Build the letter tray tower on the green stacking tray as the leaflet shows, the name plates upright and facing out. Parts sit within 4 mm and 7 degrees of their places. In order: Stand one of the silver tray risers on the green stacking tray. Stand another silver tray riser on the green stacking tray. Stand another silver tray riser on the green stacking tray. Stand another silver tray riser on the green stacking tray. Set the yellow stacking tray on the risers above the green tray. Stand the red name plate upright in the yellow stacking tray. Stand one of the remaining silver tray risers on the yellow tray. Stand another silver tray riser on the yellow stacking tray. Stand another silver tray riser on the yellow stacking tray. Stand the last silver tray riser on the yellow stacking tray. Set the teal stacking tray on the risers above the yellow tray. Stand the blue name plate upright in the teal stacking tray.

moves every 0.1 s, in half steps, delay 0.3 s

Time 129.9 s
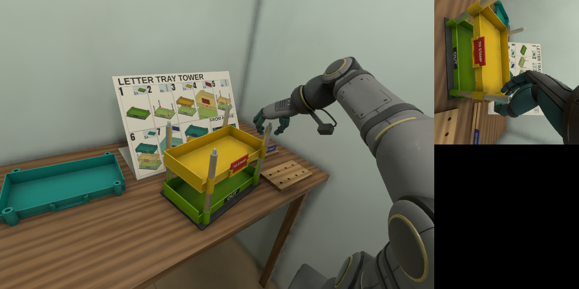C530 R542559381511588547402502521026t512519605i520558605m505558605e559533280

R486416498492490489500e512484541
R464426487488490490500e512486539
R438450477487490494500e508492527
R410482464486492498500e497500510
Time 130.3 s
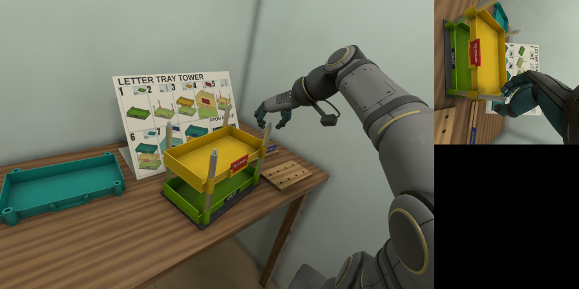C530 R542553381513588546402504519026t513520605i520558605m506558605e559532282

R393504457484494502500e490504499
R382520452485498508500e484508486
R378526451486502514500e479512479
R378528451491506522500e477516469
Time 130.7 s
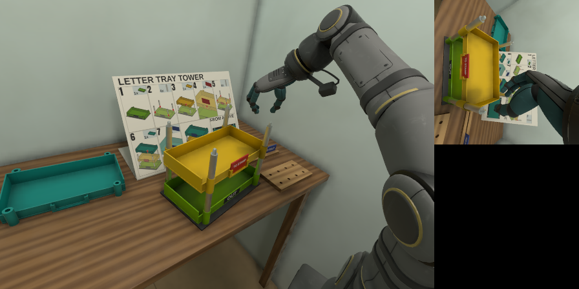C530 R535543378515590541401510514026t513520605i520558605m506558605e560531288

R380528451494510525500e476522461
R381528448496514529500e475526453
R382528450496518531500e473530451
R381528448496522531500e469536450
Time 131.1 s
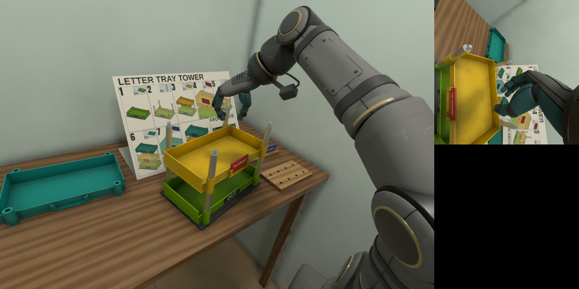C530 R511547368509594533401504513026t513520605i520558605m506558605e557533285

R382528450498524529500e463540453
R379528449497524525500e460546457
R379528449497524523500e454550464
R379528449497526523500e451556471
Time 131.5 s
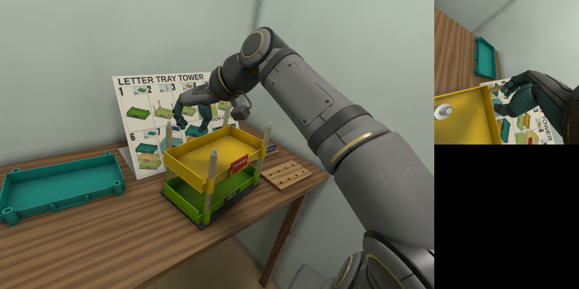C530 R490552358495595530403488523026t513520605i520558605m506558605e552538277

R380528451497526523500e448562475
R380528451497526523500e445566484
R380532455495524523500e445568494
R384544464495524523500
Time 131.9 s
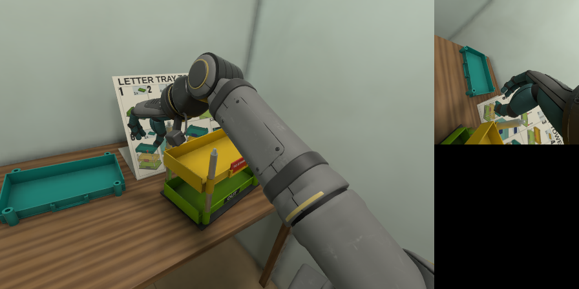C530 R468557349487595530411476538026t513520605i520558605m506558605e544546270

R387560476495522523500
R401580498497518523500
R416596518499516522500e462558514
R434606536501512520500e470542516
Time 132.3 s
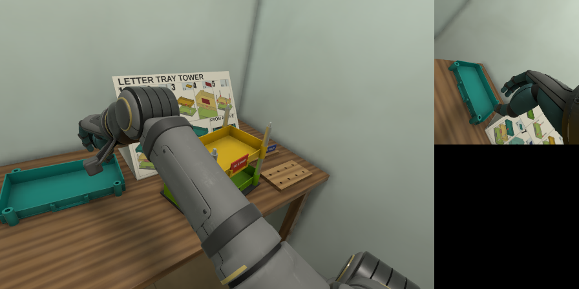C530 R447563340479593530422466552026t513520605i520558605m506558605e534558268

R445604542502510516500e475532522
R459588538502506512500e481522523
R472564530501504508500e485514520
R486534518e492506513
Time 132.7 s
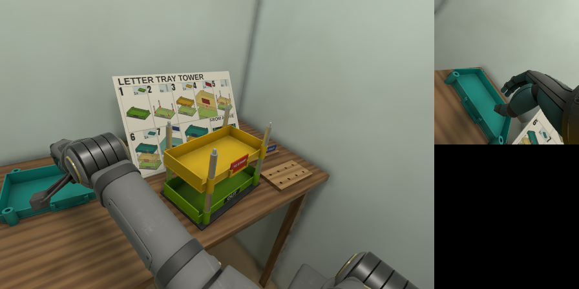C530 R430579341471590532433457560026t513520605i520558605m506558605e526569271

R495514509e497502507
hold
hold
hold
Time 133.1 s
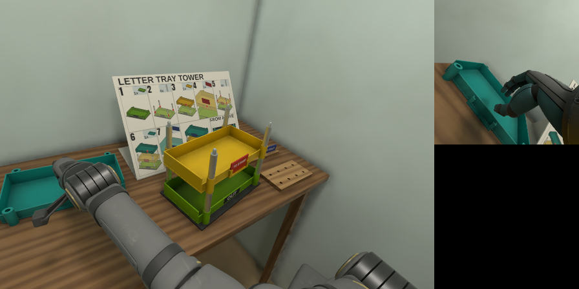C530 R424592347467588533437453562026t513520605i520558605m506558605e524572275

hold
hold
R502498502
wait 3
R500510500
R498524500
R498542498
R496552501e497510496
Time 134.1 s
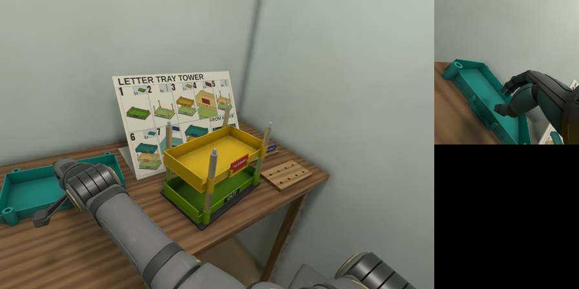C530 R424592347467588533437453562026t513520605i520558605m506558605e524572275

R498548498e499506496
R498536500
R500520500
hold
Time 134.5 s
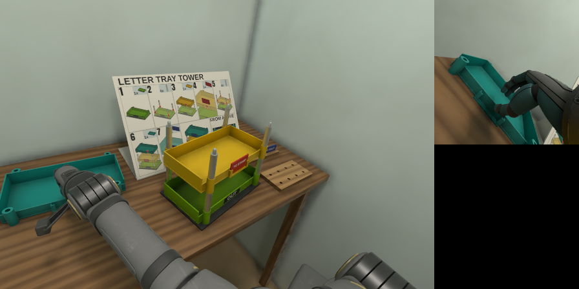C530 R424598347467588533437453562026t513520605i520558605m506558605e523574274

hold
hold
Rt500507500i498494500m498494500
Rt500514499i499492500m498490498
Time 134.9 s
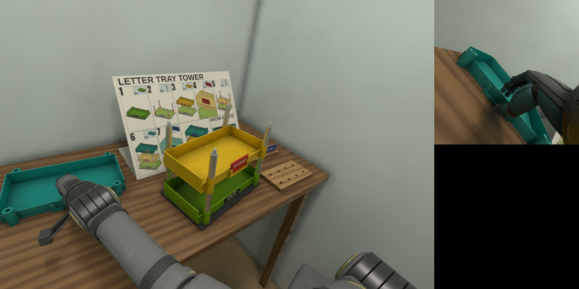C530 R423603346467588533437453562026t513520605i520558605m506558605e523575274

Rt500515499i499492500m498489498
Rt501513498i499491498m499489496
Ri499490497m500491497
Rt501506498i499489496m501491496
Rt502509497i499489496m501490495
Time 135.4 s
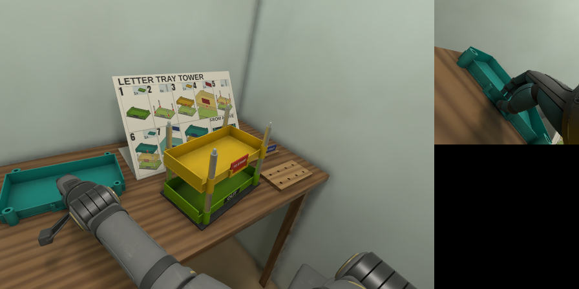C530 R423603346467588533437453562012t513528604i519553605m504551605e523575274

Rt502514496i499488496m501489494
Rt502518494i499488495m500489493
Rt502520493i499487494m501488492
hold
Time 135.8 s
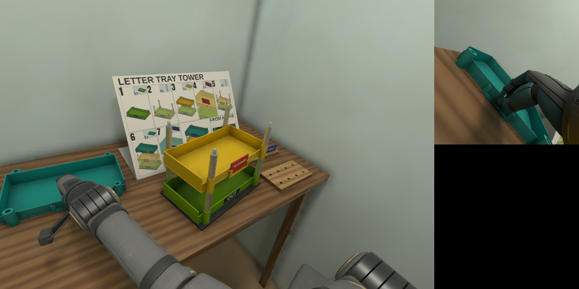C530 R423603346467588533437453562000t513533604i518547604m504544603e523575274

Rt501519492
hold
R500498502
R500482502500500502500
